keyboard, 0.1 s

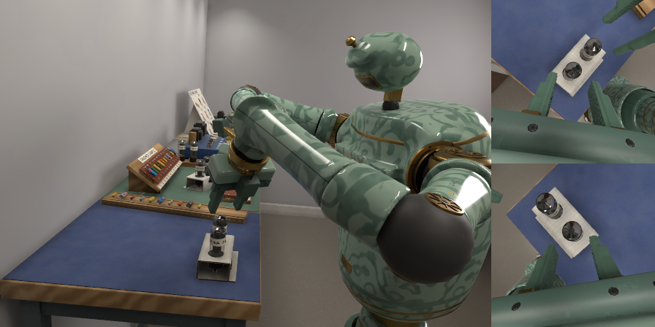R -14 287 805, -25 89 -38, -85 -1 52, 43. L -18 257 690, -24 85 48, 88 -1 47, 43. Base. Camera 421, 2 24 97, 100 -8 0

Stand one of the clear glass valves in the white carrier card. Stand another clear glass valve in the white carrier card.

R> d3 r14 w5 L> d3 r13 s7
